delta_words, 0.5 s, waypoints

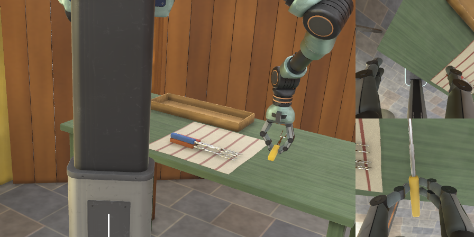R 353 559 1344, 1 100 0, 92 -1 -38, 14, tips 0 -17 145, 12 14 146, -12 15 146. L -218 420 1741, 0 100 0, 100 0 3, 126, tips 0 75 145, 12 -74 147, -12 -74 147. Base. Camera 660, 2 34 94, 100 -6 0

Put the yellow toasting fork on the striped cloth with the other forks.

R left 8 up 7 away 19 ccw 31 tipright 1 close 14t500522489i500481492m500484493 L right 0 tipaway 0 B500500500
